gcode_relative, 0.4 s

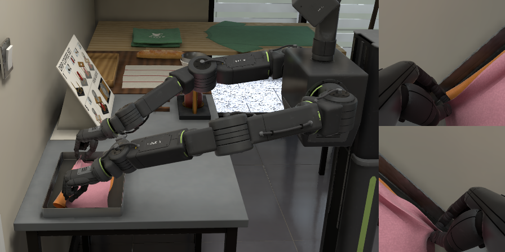R 767 -29 35, 35 -1 -94, 94 -1 35, 0, tips 13 32 104, 14 45 104, 6 38 54, -8 36 47, -18 35 43. L 770 204 33, 35 0 -94, -94 1 -35, 0, tips 12 -35 102, 15 -46 104, 5 -37 53, -8 -36 47, -18 -35 43. Base. Camera 561 1443 795, -8 -91 -41, -100 8 2

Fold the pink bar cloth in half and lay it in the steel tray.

T1 G91 G1 X0.0 Y0.0 Z0.0 A0.0 B0.0 C0.0 S12.0
T1 M100 (thumb) -1.4 -24.0 6.2
T1 M100 (index) -2.8 22.2 5.4
T1 M100 (middle) 0.0 -1.0 6.4
T1 M100 (ring) 0.5 -1.0 7.4
T1 M100 (little) 0.9 -1.2 5.2
T2 G91 G1 X0.0 Y0.0 Z0.0 A0.0 B0.0 C0.0 S11.9
T2 M100 (thumb) -1.1 22.8 6.1
T2 M100 (index) -4.1 -22.5 6.1
T2 M100 (middle) 0.0 0.5 5.5
T2 M100 (ring) 0.5 0.8 4.8
T2 M100 (little) 0.8 2.3 5.2
